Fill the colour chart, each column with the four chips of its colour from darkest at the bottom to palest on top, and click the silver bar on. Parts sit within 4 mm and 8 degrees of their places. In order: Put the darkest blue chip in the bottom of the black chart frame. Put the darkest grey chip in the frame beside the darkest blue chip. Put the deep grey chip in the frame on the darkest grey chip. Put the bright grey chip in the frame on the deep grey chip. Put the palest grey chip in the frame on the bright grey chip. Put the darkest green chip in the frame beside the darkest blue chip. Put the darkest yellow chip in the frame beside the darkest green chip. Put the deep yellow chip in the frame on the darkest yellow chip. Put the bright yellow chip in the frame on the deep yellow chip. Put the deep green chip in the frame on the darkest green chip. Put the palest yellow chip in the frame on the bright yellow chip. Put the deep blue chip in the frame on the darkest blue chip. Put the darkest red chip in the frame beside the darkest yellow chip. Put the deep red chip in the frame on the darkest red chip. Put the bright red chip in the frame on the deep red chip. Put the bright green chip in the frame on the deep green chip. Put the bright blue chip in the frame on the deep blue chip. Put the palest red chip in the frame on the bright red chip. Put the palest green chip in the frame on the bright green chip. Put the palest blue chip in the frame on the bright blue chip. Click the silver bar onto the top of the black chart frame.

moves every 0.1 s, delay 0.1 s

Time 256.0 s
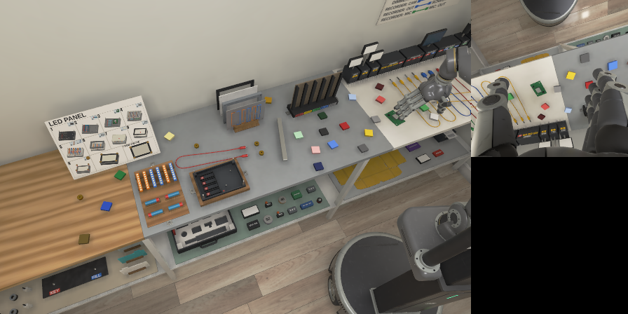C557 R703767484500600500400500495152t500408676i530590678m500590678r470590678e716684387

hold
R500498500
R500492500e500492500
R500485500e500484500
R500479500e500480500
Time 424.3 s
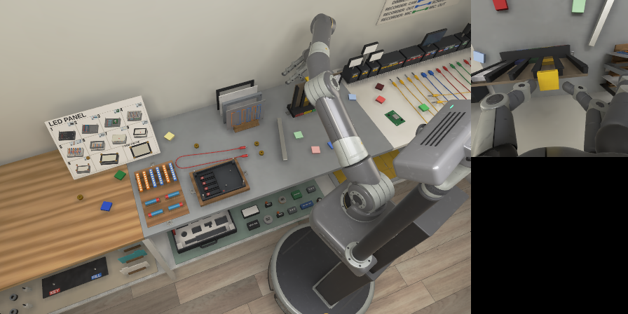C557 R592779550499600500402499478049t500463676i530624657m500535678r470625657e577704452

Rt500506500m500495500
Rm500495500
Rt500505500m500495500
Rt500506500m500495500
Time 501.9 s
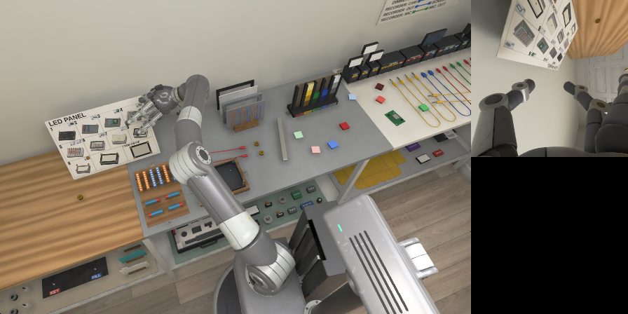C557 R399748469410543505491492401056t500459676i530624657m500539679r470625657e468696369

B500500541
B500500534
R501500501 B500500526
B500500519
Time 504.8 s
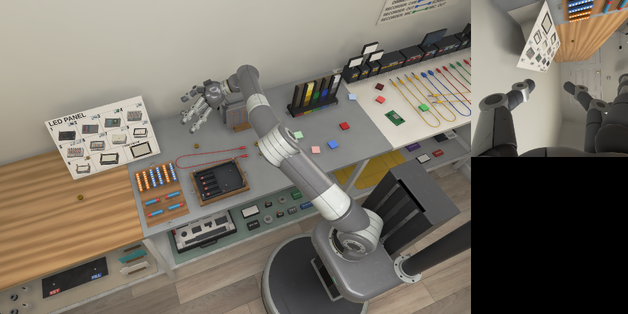C557 R453748475410543490508492401056t500459676i530624657m500539679r470625657e537697388

B428500500
B428500500
B429500499
B431500499
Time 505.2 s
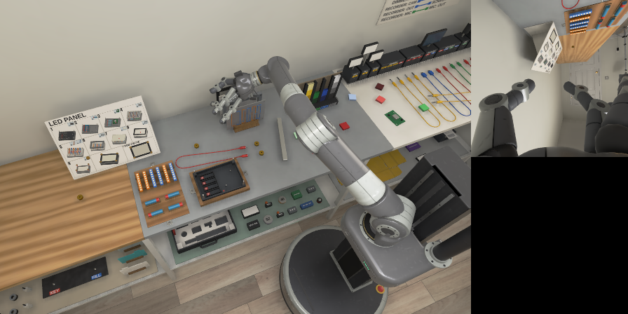C557 R482748488410543490508492401056t500459676i530624657m500539679r470625657e566697401

B434500500
B436500500
B439500500
B443500500
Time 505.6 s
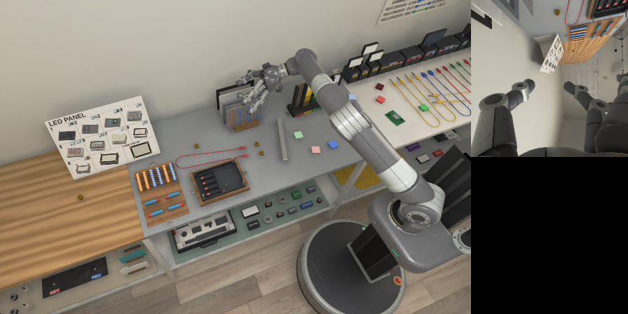C557 R510748499410543490507492401056t500459676i530624657m500539679r470625657e594697412

B447500500
B450500500
B455500500
B461500499
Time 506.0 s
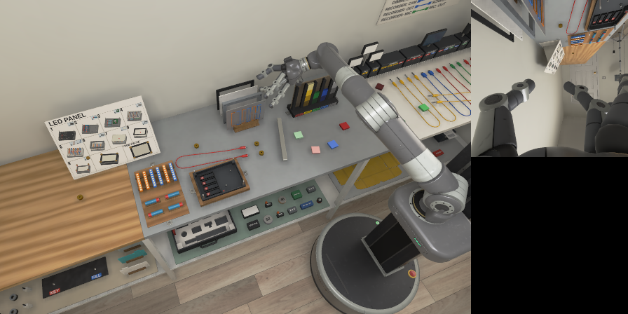C557 R532748508410543490508492401056t500459676i530624657m500539679r470625657e616697421

B466500499
B471500500
B477500500
B483500500
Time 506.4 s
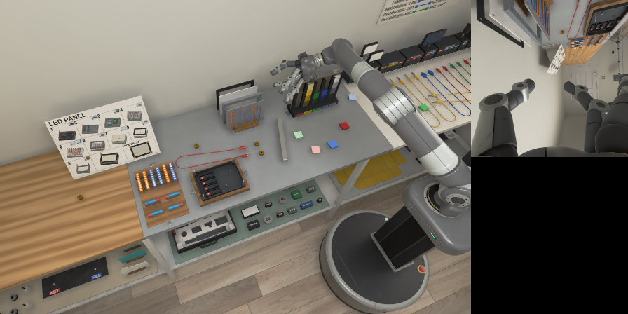C557 R547748515410543490507492401056t500459676i530624657m500539679r470625657e630697427

B489500500
hold
B499500496
B500500487
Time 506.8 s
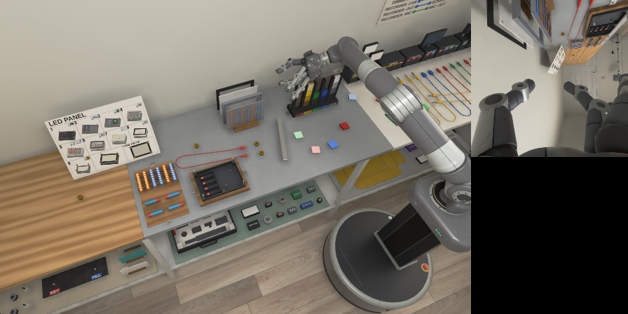C557 R552748517410543490507492401056t500459676i530624657m500539679r470625657e635697430

B500500475
R503500502 B501500464
B501500454
R500500501 B500500445
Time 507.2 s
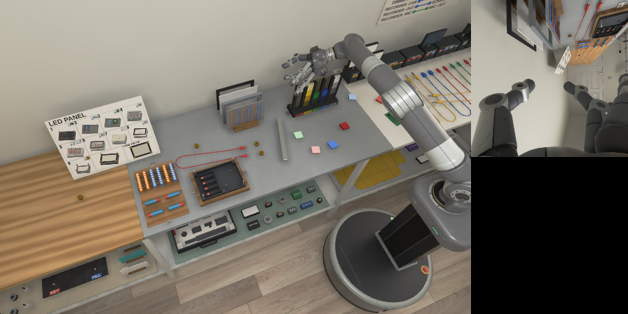C557 R561748528410543496500492400056t500459676i530624657m500539679r470625657e638697435

R501499501 B500500438
B500500431
B500500427
R501500500 B500500425
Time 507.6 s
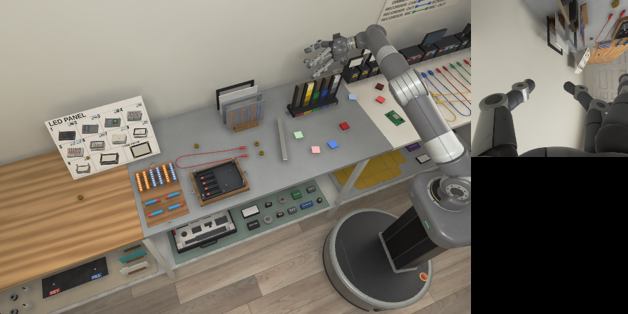C557 R590748555411543513482492402056t500459676i530624657m500539679r470625657e649697449

B500500423
B500500423
B500500426
B500500430
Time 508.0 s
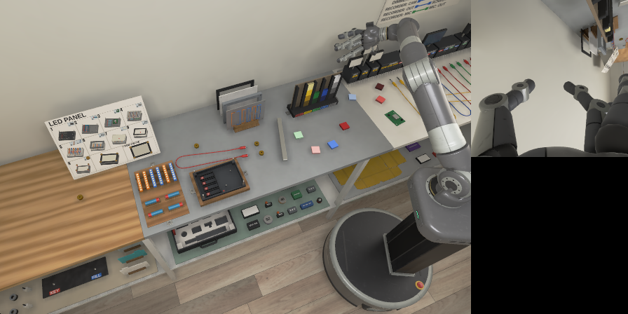C557 R633748580416543534459492409056t500459676i530624657m500539679r470625657e665697464

B500500435
B500500442
R499500500 B500500450
B500500459
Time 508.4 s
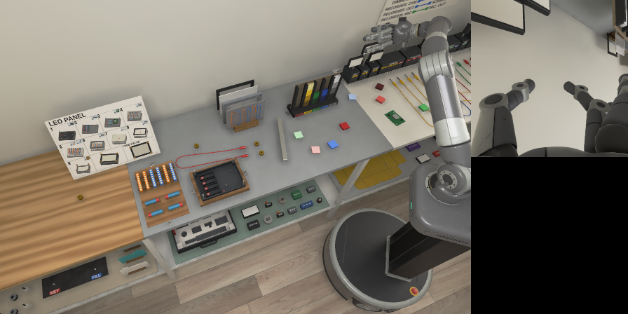C557 R673748593425543550442492419056t500459676i530624657m500539679r470625657e681697473

R498500499 B500500470
B500500481
R498499500 B500500492
R498499500
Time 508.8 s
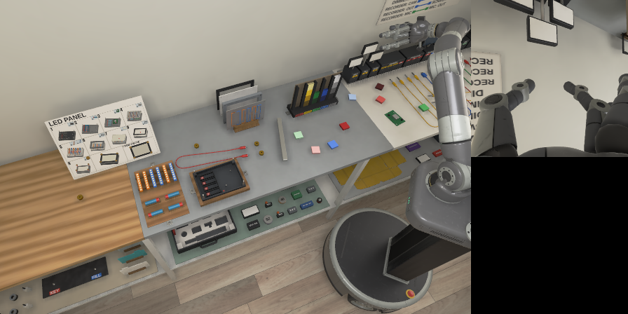C557 R692748596430543557434492425056t500459676i530624657m500539679r470625657e689697476

hold
hold
hold
R500490500499500499500
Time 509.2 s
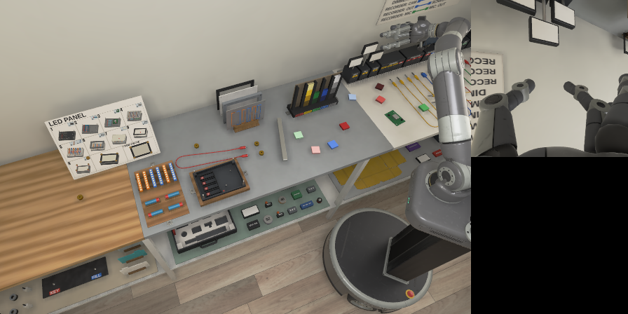C557 R693748597430543557434492425056t500459676i530624657m500539679r470625657e689697476

R501479499498500497500
R504474495495500493500
R508480492491499490500
R510505491489499488500
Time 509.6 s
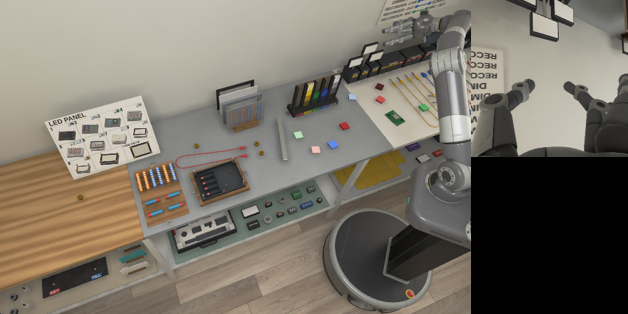C557 R693741596433549555434493426056t500459676i530624657m500539679r470625657e689694474

R512533491489500487500
R510546492489500486500
R508547493489500486500
R508547493489500486500
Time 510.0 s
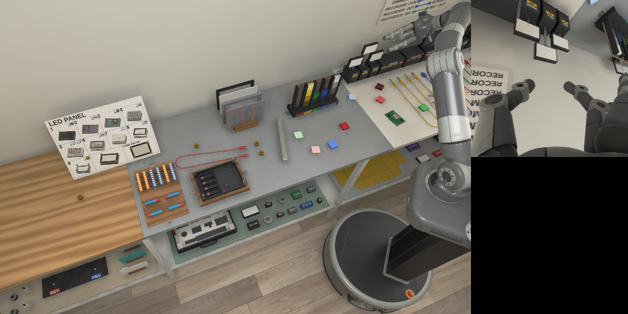C557 R698752591444569545433494426056t500459676i530624657m500539679r470625657e687697476

R508548494488500486500e488526512
R506548495488500486500e488529512
R505548495489499486500e490530512
R504548496489499486500
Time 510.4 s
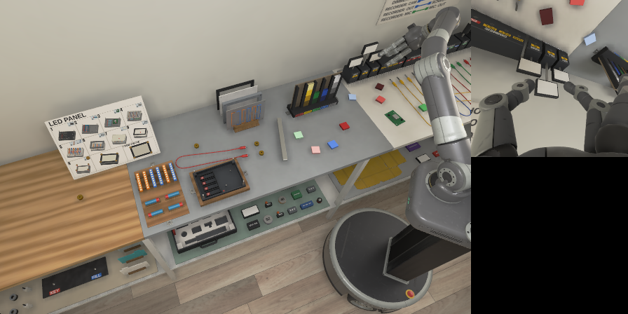C557 R702773589460586531432495427056t500459676i530624657m500539679r470625657e682708481

R504548496489500485500
R502549497489500486500
R501548498489500486500
R502544499490500487500
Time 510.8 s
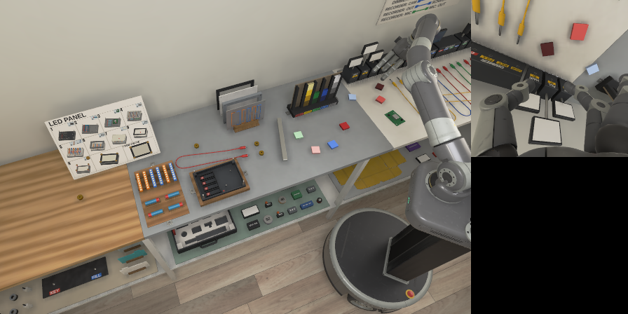C557 R704795587479597515432497427056t500459676i530624657m500539679r470625657e680722485

R500538499491500489500
R500530499493500492500
R500522500496499494500
R499514500498500497500
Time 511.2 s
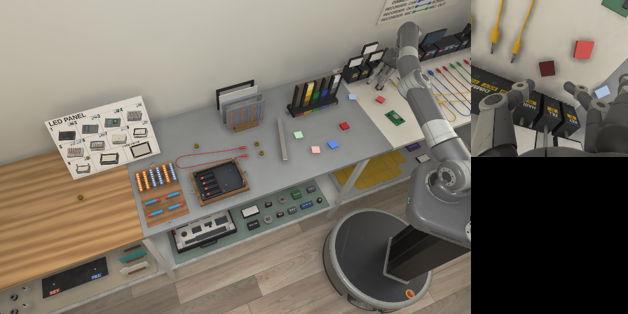C557 R705812586496600501432498427056t500459676i530624657m500539679r470625657e683736489

R499507500499500499500
hold
R501500500
hold
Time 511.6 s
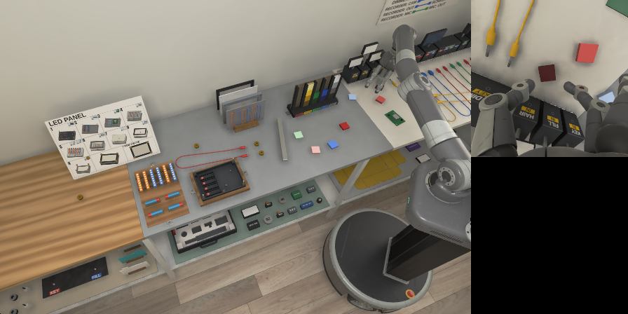C557 R705817586499600499432499427056t500459676i530624657m500539679r470625657e685740490

hold
hold
R499506502
R498513503
R499519503500499499500
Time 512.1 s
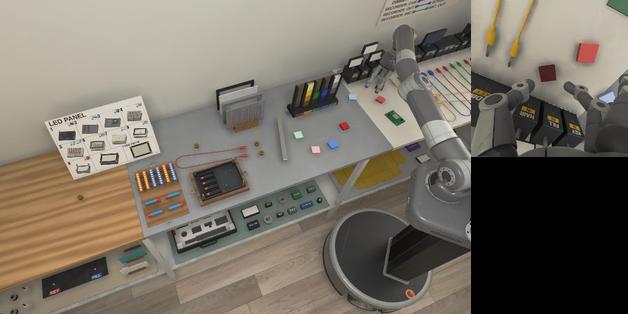C557 R705817586499600499432499427056t500459676i530624657m500539679r470625657e686740490

R500520501t500505499m500495499
R500518500501499500500t500506499m500494499
R500514500t500506500
R500509500t500505500m500495500
